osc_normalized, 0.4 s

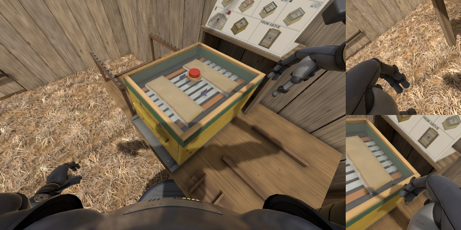R 409 -298 425, 9 24 -97, 94 -35 0, 63, tips 15 8 125, 24 85 125, 6 85 125, -10 40 66, -21 39 59. L 239 442 38, 18 -1 -98, -81 -57 -14, 34, tips 15 -22 124, 23 -72 125, 6 -71 125, -10 -40 66, -22 -39 59. Base. Head 0 54. Camera 123 0 663, 58 0 -81, 0 -100 0

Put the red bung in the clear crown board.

done
